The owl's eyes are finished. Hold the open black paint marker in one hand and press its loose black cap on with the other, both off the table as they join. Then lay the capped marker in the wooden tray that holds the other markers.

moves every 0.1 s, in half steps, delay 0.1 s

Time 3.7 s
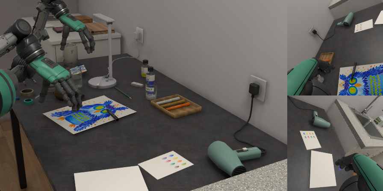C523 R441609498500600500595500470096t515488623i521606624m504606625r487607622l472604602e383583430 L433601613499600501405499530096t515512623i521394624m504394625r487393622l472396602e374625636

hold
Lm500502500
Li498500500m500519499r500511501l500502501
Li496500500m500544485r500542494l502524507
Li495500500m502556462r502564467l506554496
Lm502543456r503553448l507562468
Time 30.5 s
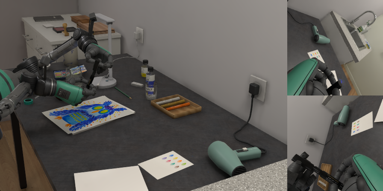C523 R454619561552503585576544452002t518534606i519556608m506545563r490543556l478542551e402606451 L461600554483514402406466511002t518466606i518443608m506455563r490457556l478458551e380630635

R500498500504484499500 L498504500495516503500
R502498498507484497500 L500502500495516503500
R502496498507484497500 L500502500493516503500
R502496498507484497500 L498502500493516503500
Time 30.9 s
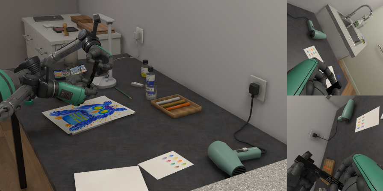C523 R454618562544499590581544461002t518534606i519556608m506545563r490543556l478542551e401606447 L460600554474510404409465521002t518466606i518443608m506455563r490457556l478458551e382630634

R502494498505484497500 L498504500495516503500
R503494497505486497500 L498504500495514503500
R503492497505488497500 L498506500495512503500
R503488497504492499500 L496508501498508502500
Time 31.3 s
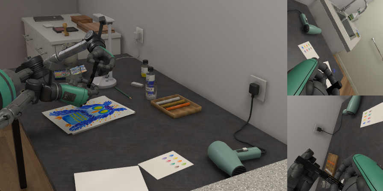C523 R454618562534495594585544472002t518534606i518556608m506545563r490543556l478542551e401609443 L460600554464506407412465532002t518466606i518443608m506455563r490457556l478458551e385628634

R505486497502496498500 L496512501500504502500
R505484497 L496514501
R507482497e496486499 L496514501
R500500500500500500500e500502500 L500498498
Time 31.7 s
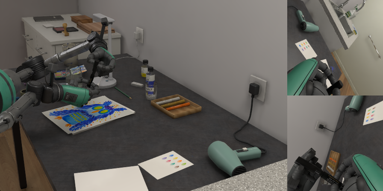C523 R454617562530493595587544476001t517535606i518557608m506545563r490543556l478542551e401610442 L459601554460504408413465536002t520466606i518443608m506455563r490457556l478458551e385628634

L500496498t498487493i504516488
L500498498500500500500
hold
hold
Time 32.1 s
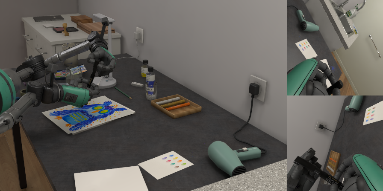C523 R454617561530493595587544476002t518534606i518556608m506545563r490543556l478542551e401611441 L460601554460504408414465536002t519466606i518443608m506455563r490457556l478458551e386628634

hold
R498500500498500498500 L498500502499498504500
R498500502493502496500 L498500502500496508500
R498500502491506496500 L497500503502492509500
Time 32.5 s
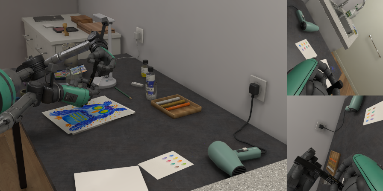C523 R454617562530493595587543476002t518534606i518556608m506545563r490543556l478542551e401611441 L460600554460504408414464536002t519466606i518443608m506455563r490457556l478458551e386628634

R498498502492512498500 L497500503503488505500
R500498500493516503500 L498502502504484499500
R500496500493518505500 L498502500507482497500
R500494500493518503500 L498502502507482495500
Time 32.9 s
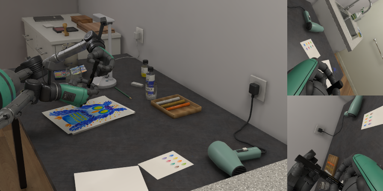C523 R454618562538499593585541466002t518534606i518556608m506545563r490543556l478542551e401607446 L460601554469505405412461527002t519466606i518443608m506455563r490457556l478458551e382629634

R500494500493518503500 L496502501507482497500
R500494500493518503500 L496502501507482497500
R500494498493518503500 L498502502507482497500
R500494498495516503500e495476523 L498504500505484497500t499488494
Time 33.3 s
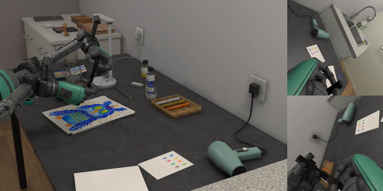C523 R455618562548503588580541455001t518534606i518556608m506545563r490543556l478542551e401605449 L460601554480510403409462515002t519466606i518443608m506455563r490457556l478458551e380631635

R500494498495514503500 L496506499505486497500
R502492498495512503500e489468522 L496508501504490499500
R500498500502496498500e501504494 L500496500498504502500e493500503
Re505518485
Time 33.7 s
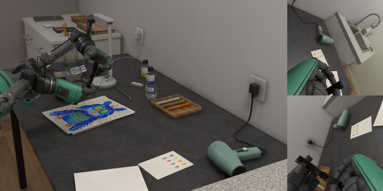C523 R455618561556507583574541446001t517535606i518556608m506545563r490543556l478542551e400601454 L460601554489513401407463505003t518467607i519443608m506455563r490457556l478458551e378632635

R500504498502494500500 Lt499486494
hold
Lt501485493i504517488
hold
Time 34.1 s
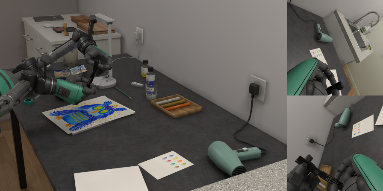C523 R455618561553505585576541450002t518534606i519556608m506545563r490543556l478542551e401603452 L460601554486512402408462509002t516466606i519444607m506455563r490457556l478458551e378632635

R500500498502504498500 L500500498500496502500
R500502500505512495500 L500502498494486509500
R500502502506516493500 L498502498493484513500
R498500502505510495500 L496500499494490509500
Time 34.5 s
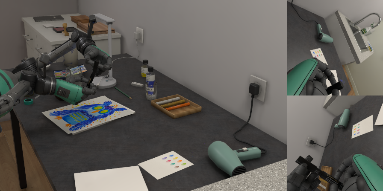C523 R455618561556503583575541448002t518534606i519556608m506545563r490543556l478542551e401603454 L460601554489510401408460506002t516466607i518444608m506455563r490457556l478458551e377632635

R500498500502502498500 L498500500497498503500
R500498498502496498500 L500502498498504502500
R502496498502494498500 L500502500498508502500
R500496498502492498500 L498502502498508502500
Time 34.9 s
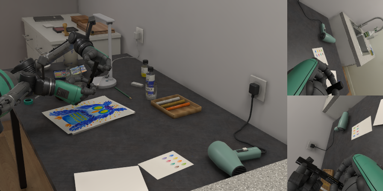C523 R455617561559500581574540446002t518534606i519556608m506545563r490543556l478542551e401604455 L460601554492506400410456504002t516466606i518444608m506455563r490457556l478458551e376633635

R500496500502492498500 L498504502498506502500
R500494498502494498500 L498504500500506500500
R502494500502496500500 L498504500500504500500
R502494498 L498504502
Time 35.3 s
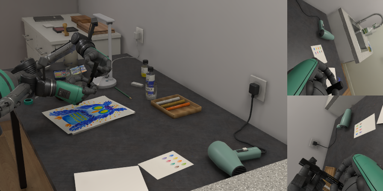C523 R455616561554498584577540451002t519534606i519556608m506545563r490543556l478542551e401604452 L460602554487505401411456509002t516466606i518444608m506455563r490457556l478458551e377633635

R502494498 L498506502
R500494498 L498504502
R500494500
L498502500
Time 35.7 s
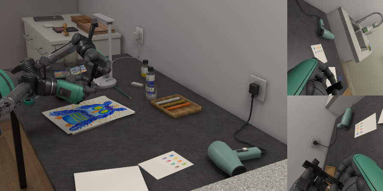C523 R455616561554498584577541451002t518534606i519556608m506545563r490543556l478542551e401604452 L459603554487505401411456510002t517466607i519444608m506455563r490457556l478458551e376633635

hold
hold
hold
R502494498 L498506502
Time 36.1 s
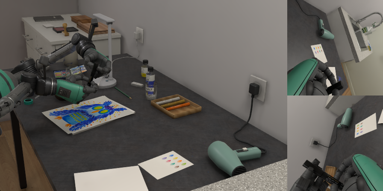C523 R455616561554498584577541451002t518534606i518556608m506545563r490543556l478542551e401604452 L459603554487505401411456510002t517466607i519444608m506455563r490457556l478458551e376633635

R503492497 L496508501
R503490497 L496510501
R503486497 L496512501
R505484497 L496514501
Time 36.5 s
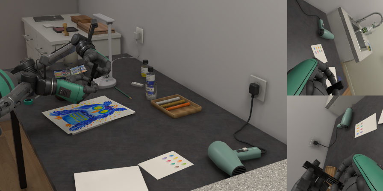C523 R455615561554498584577541452002t517534606i518556608m506545563r490543556l478542551e401604452 L459603554487505401411456510002t517467607i519444608m506455563r490457556l478458551e376633635

R507484495 L496514501
R507486495 L496514501
R507484495 L495514503
R505484495e495484497 L495514503
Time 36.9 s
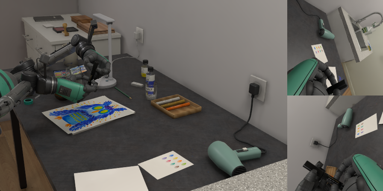C523 R456614561554498584577541452002t517534606i518556608m506545563r490543556l478542551e401604452 L459605555487505401411456510002t519467607i519445607m506455563r490457556l478458551e375634636

R505482495e492478498 L493514503
Rt503515491i503485490e493482496 L494514501t500482490i503514491
hold
L498512500
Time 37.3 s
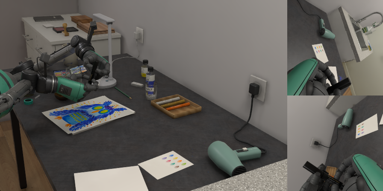C523 R456613561554498584577541452001t516535606i519557608m506545563r490543556l478542551e400601452 L458605555487505401411456510002t520467607i519445608m506455563r490457556l478458551e374635636

hold
hold
R502490498 L498506500t499490495i502509495
R500494500 L500502498t500499500i500501500
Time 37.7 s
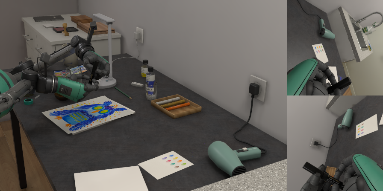C523 R456613560554498584577541452001t516535605i519557608m506545563r490543556l478542551e400601452 L458605555487505401411456510003t520467607i519444608m506455563r490457556l478458551e374635636

R500496500 L500502498t500501500i500499500
R498498502 L500500500t499501500i499498500
L503494507t499502500i499498499
L505486513500502500500t499503500i499498499
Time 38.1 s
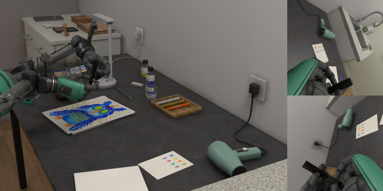C523 R456613560554498584577541451001t517535605i519557608m506545563r490543556l478542551e400601452 L458605555487505401411456510006t521469608i519442609m506455563r490457556l478458551e375634636

L509472514510506494500t498507499i499491499m500501504r500501502l500501501
L513458507519510488500t497508498i499490500m500501506r500502506l501502505
Rt502514493 L513448497528512484500t497504498r500501504l501503505
L508448490531514482500t498499499m500500506r501503504l500501504
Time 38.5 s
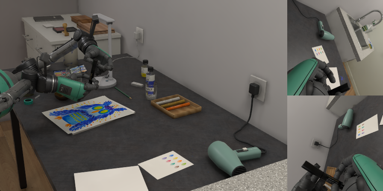C523 R456613561554498584577541451001t517535605i519557608m506545563r490543556l478542551e400601452 L461600557482514403409459510017t519477607i517434608m506456567r490458559l478459554e383629634

L491458484524512485500m500500505r501502504l500500503
L475470482514508491500m500501505
L470484485507502495500r500500502
L476490489t500499500r499499503l501501502
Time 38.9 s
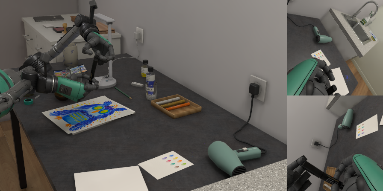C523 R456613561554498584577541451001t517535605i519557608m506545563r490543556l478542551e400601452 L459593555478530407407466512016t517475606i517432608m506456573r491461563l478460557e388625633

L487496493
hold
hold
hold
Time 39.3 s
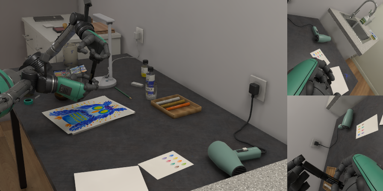C523 R456613561554498584577541451001t517535605i519557608m506545563r490543556l478542551e400601452 L456592553478531408407466511015t517474606i517432608m506457574r490460566l479461559e388625633

L496500499
L492498498
L492498498
R500498498 L494500499
R500496498
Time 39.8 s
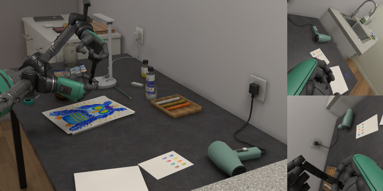C523 R456613561554498584577541451001t517535605i519557608m506545563r490543556l478542551e400601452 L455592553478531407407466511015t517474606i517432608m506457574r490460566l479461559e387626633

R500492498 L498504502
R500490500 L498506502
R502490498 L498508502
R502488498 L496510501
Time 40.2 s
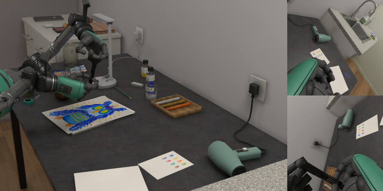C523 R456612560554498584577541451001t516535605i519557608m506545563r490543556l478542551e400601452 L455592553478531407406467511015t517474606i518432607m506457574r490460566l479461559e387626633

R503486497 L496514501
R503484497 L496516501
R505482495 L498518502i498498501
R505480495t505513493i503484489 L498518502
